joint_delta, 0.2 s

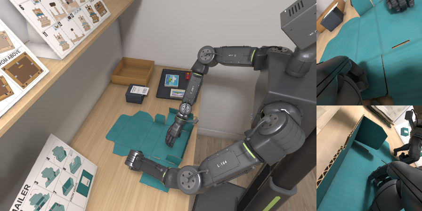R joints 79 16 -141 86 -31 -4 113, 425 -14 814, 1 1 -100, 24 97 1, 74, tips 13 -4 105, 18 83 105, 3 83 105, -11 83 102, -23 82 89. L joints 38 26 -49 51 79 -52 -64, 549 187 799, -4 6 -100, -43 90 7, 9, tips 13 -12 90, 16 -30 59, 5 -37 63, -8 -34 56, -18 -33 50. Torso joints 849. Base. Camera 252 688 1763, 27 -68 -69, -93 -38 1

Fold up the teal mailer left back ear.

R488493499480502510502505t501499500i500499499m499509501r500500500l500502499 L503487499482498506494501t500501500i500498497m500500500r500500500l500500500 T499 B500500500
